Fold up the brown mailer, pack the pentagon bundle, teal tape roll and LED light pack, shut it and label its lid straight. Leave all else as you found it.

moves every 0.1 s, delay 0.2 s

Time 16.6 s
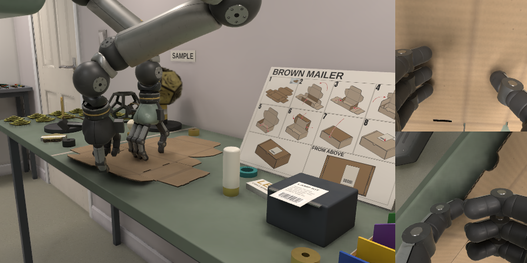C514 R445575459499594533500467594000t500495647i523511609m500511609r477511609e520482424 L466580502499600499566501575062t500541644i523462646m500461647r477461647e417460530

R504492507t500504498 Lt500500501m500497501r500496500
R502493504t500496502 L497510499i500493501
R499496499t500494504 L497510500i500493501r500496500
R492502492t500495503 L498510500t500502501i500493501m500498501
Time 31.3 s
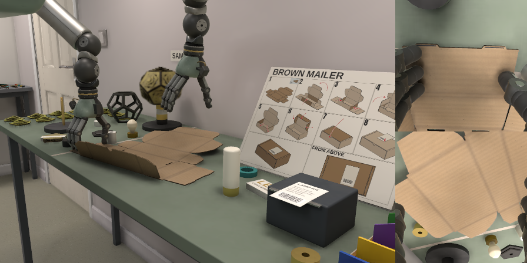C514 R496544516490599510413496451126t500426646i523573647m500573647r477573647e518442443 L414580526498600499565502576080t500550645i523451647m500452647r477451647e365458550

R504500491500502500500 L504513494501501499500 B504500508
R506500486499503500500 L507513492501503499500r500504501 B506500513
R506500483499503500500 L509513490501503498500t500499501 B508500516
R507500481500503500500 L509513489500503498500i500504500 B509500518
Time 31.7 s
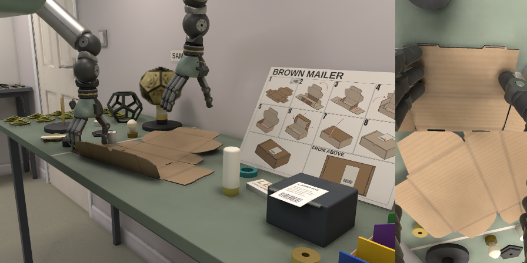C514 R496544516490599510413496451126t500425645i523574647m500574647r477574647e520442443 L414580526498600499565502576080t500550645i523452647m500452647r477452647e365458551

R507500480500504500500 L509513488501503498500r500504500 B509501519
R507500481500504500500 L509513489501503499500i500504500m500502500 B509501519
R505499484500503500500 L507513490501503499500t500499500 B508500516
R504499488500502500500 L505513493 B506500512
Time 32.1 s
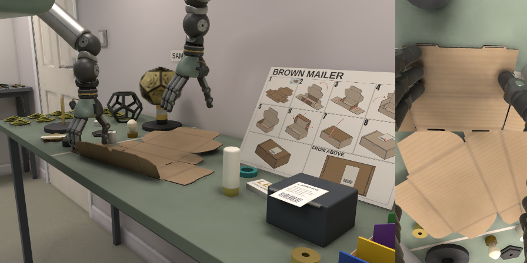C514 R496544516490599509413496451126t500424645i523574647m500574647r477574647e526442446 L414580526499600499565501576080t500550645i523452647m500452647r477452647e364459551

R503500492 L503513495500501499500 B504500508
hold
Li500505501r500505501
hold
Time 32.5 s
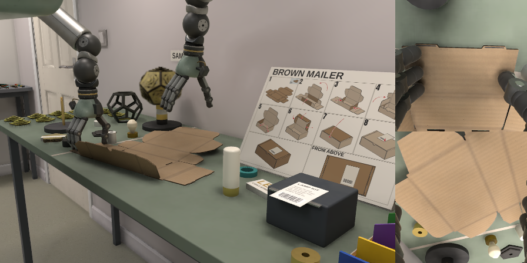C514 R496544516490599509413496451126t500424645i523574647m500574647r477574647e530441448 L414580526499600499565501576080t500550645i523451646m500451646r477451646e364460552

R500500500
R500500500
Li500505501m500502501
hold
hold
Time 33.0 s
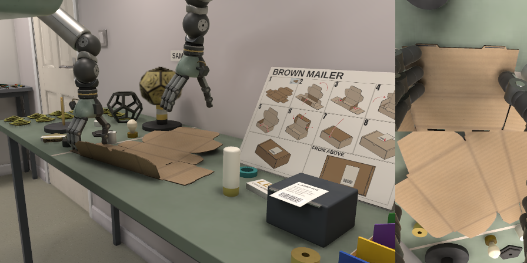C514 R496544516490599509413496450126t500424645i523574647m500574647r477574647e530442448 L414580526499600499565501576080t500550645i523451646m500452646r477452647e364460552

L500500500500500500500t500498501
Re497490504
R499499500e494477508 Li500501500m500500501r500501500
Re491473510 Lt500501500i500498500m500499500r500498500
R498499498e489474511 Li500497500r500497500
Re488477511 L499501498m500498499r500496499
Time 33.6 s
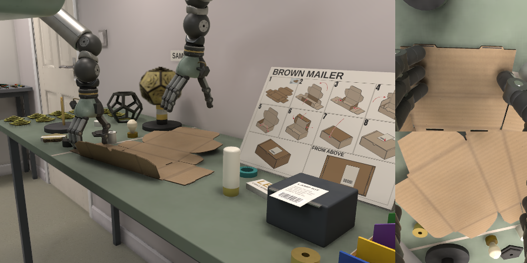C514 R496545517490599509413495450126t500424645i523574647m500574647r477574647e529437449 L415580526499600499565502576077t500549645i523455647m500453647r477455647e364460552

Re487480512 Li500496499
R499501500500500501500t500501500i500499500r500499500e486481512 Lm500497499
R501505510501498504500t500504500i500495500m500496500r500495500 L500504498m500499500
R503511524501494507500t500505500i500495500m500495500r500495500 L500509498t500501499i500499500
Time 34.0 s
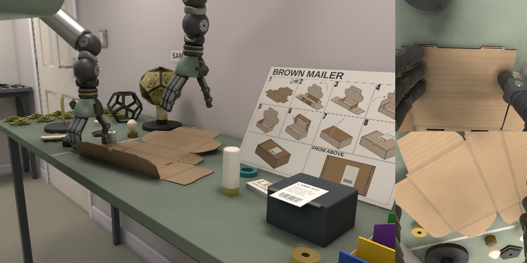C514 R496544516490599509413496450126t500424645i523574647m500574647r477574647e524426454 L414580526499600499565502576079t500549645i523454647m500452647r477452647e364460552

R504517536501492510500i500496500r500496500 L500511498500499500500r500501500
R504520542502490511500t500504501m500499500 Li500500501m500501501
R503520543502490512500t500499500i500501500r500501500 Lr500501501
R503520542502490512500t500501500i500501500r500501500 Lt500500501
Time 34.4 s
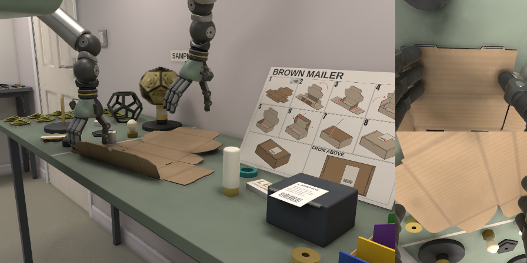C514 R496548526480598509418488444122t500429645i523569647m500569647r477569647e520430460 L414580526499600499565501576080t500550644i523452646m500451646r477451646e364460552

R503522535502492509500t500508502i500496501m500495501r500496501
R503526526502494507500t500516504i500491502m500491502r500491502 Lr500501501
R503531516502497504500t500498499i500501499m500501499r500501499 Li500500501
R503535506t500495498i500503499m500503499r500503499
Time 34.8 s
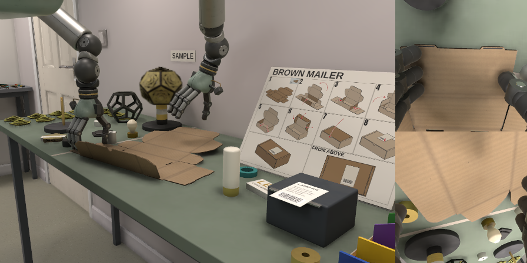C514 R497557543462592506431476432120t500431646i523569647m500569647r477569647e508449471 L414580526499600499565502576080t500550644i523451646m500451646r477451646e364460552

R502533500i500504498r500504498e467551500 Lt500501501r500502501
R499525497e474539497 Lm500502501
R497515495e490516498 Li500501501
R495509491e502501499 Lt500501501
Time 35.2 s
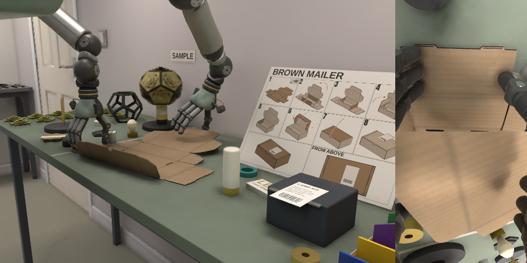C514 R497571548458591506434474429118t500432646i523568647m500568647r477568647e493472473 L414580526499600499565502576080t500550644i523451646m500451646r477451646e364460552

R493504489e507494500 Lt500500501m500501501r500501501
R493497488497500502500t500499500e512488499 Li500499501
R494487489t500503501e519481498
R495476491e522476496 Lt500500501
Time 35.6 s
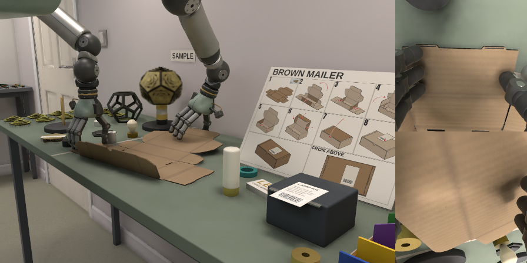C514 R496574547460591509433478429123t500427644i523568646m500568647r477568646e494472473 L414580526499600499565502576080t500551645i523453646m500452647r477452647e364460552

R493468490t500504501e527471493 Li500500501
R491463489499499501500t500505502
R493472490t500506502
R496487494t500507503
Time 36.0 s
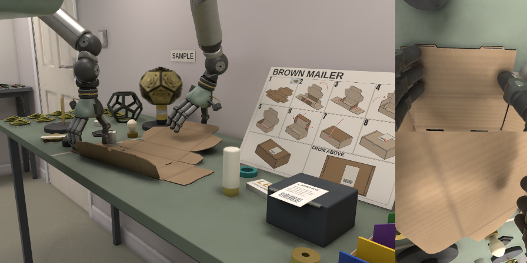C514 R494566544459591508433476430124t500426643i523568646m500568647r477568646e505461471 L414580526499600499565501576080t500549645i523451647m500451647r477451647e364460552

Rt500508503
hold
R497499498t500506502i500498500r500498500 Lr500502500
R493484492t500503501i500495500m500497499r500495500 Lt500501500
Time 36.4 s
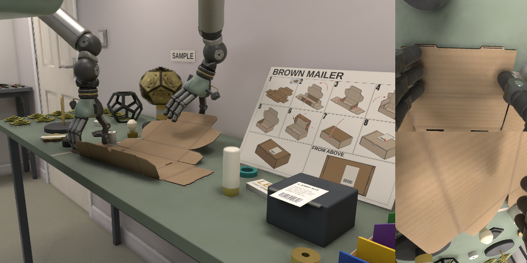C514 R492559541459591507434476429123t500427644i523568646m500568647r477568646e510455468 L414580526499600499566501576080t500549645i523452647m500451647r477451647e364460552

R487464484t500502501i500492501m500493500r500492501 L500510498m500502500
R482454477500500500500i500490500m500490500r500490500 L500509498i500501501r500503500
R478454473501500499500i500489500m500489500r500489500 Lm500503500
R475457470501501499500t500505502i500501500m500501500r500501500
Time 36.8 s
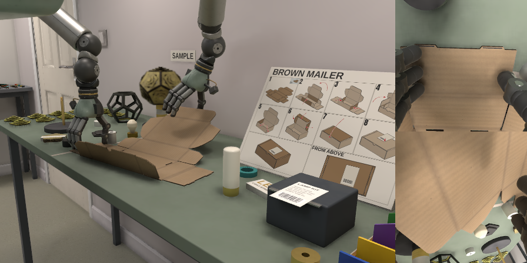C514 R490551539459591507434475429120t500427644i523564646m500565647r477564646e516449464 L414580526499600499566502576080t500549645i523451647m500451647r477451647e364460552

R473462466501501499500t500515504i500499501m500498501r500499501 Lt500501500
R470468463501500499500t500528505i500493502m500493502r500493502e517481475 L500509499
R467473459501500499500t500541503i500483502m500483502r500483502e515484476
R465481457501501499500t500537501i500484501m500484501r500484501e512491479
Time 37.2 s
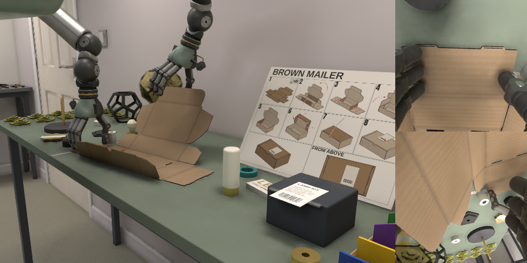C514 R480533526461592509432478430113t500429645i523558647m500560647r477559647e528438451 L414580526498600499566502576080t500550645i523452647m500452647r477452647e364460552

R464487456501501499500t500531496i500484499m500484499r500484499e509495483
R464493456t500521494i500487498m500487498r500487498e508499487
R464499454499499502500t500481497i500509498m500508498r500509498e506504490 Lt500501501
R464506453497498504500t500470497i500515499m500514499r500515499e504510494
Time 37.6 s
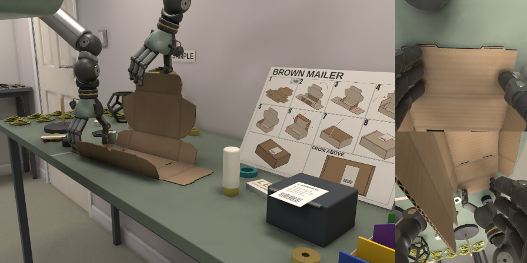C514 R466525507464592512431482430059t500466648i523541648m500542648r477541648e534433441 L414580526498600499566502576080t500550645i523452647m500452647r477452647e364460552

R464512453496497505500t500466497e503514498
R466519455495497505500t500475495
R468525457495498505500t500484496
R470532460495498505500 L500509499500499499500
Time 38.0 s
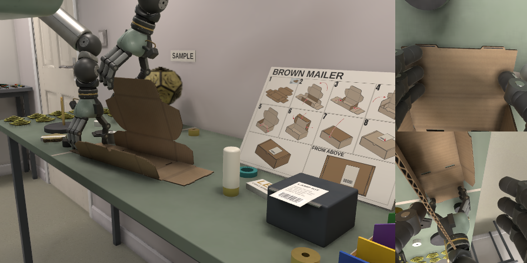C514 R450527486460591508433477429083t500448645i523549647m500549647r477549647e536436439 L414580526499600499565502576080t500550645i523452647m500452647r477452647e364460552

R472537463495498505500t500497499 Li500499500
R475543466496498505500t500501501e494540502
R479547471497498505500t500504502 Lm500502501
R492520488498499502500t500507502
